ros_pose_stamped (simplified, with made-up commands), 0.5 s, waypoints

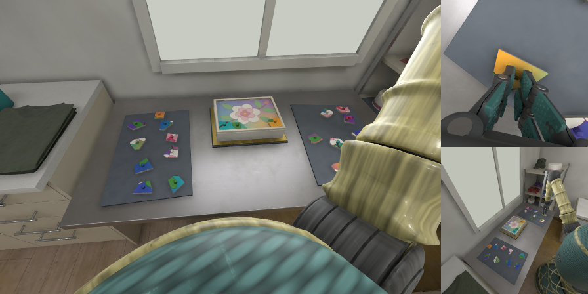R 154 -841 821, -1 -1 -100, 99 -12 -1, 12. Base. Head -32 50. Camera 116 -43 1430, 55 -34 -77, -52 -85 0
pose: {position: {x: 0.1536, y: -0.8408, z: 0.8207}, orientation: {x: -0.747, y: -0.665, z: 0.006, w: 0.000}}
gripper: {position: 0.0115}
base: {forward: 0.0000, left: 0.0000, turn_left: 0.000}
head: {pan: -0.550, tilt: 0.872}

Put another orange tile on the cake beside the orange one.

pose: {position: {x: 0.1611, y: -0.8388, z: 0.8912}, orientation: {x: -0.747, y: -0.665, z: 0.007, w: -0.001}}
gripper: {position: 0.0095}
base: {forward: 0.0000, left: 0.0000, turn_left: 0.001}
